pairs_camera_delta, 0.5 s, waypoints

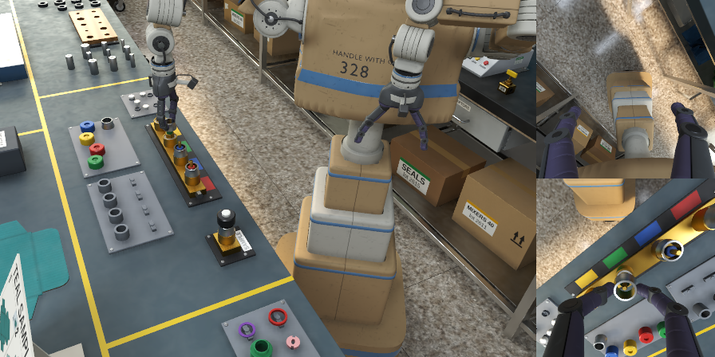R -267 -154 1345, -3 78 62, -21 60 -77, 27, tips 0 -23 146, 0 21 146. L 281 -85 1137, -3 78 63, -99 -12 9, 126, tips 0 75 146, 0 -74 147. Base. Camera 828, 4 -78 -63

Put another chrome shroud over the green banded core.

R: position x=-2 y=+18 z=+15 rotation rx=+0.2 ry=-0.5 rz=-0.3 grip=-15 thumb thumb_x=+0 thumb_y=+11 thumb_z=-3 index index_x=+0 index_y=-15 index_z=-5 | L: position x=-1 y=-1 z=+1 | base forward=-1 left=-1 turn_left=+0.0
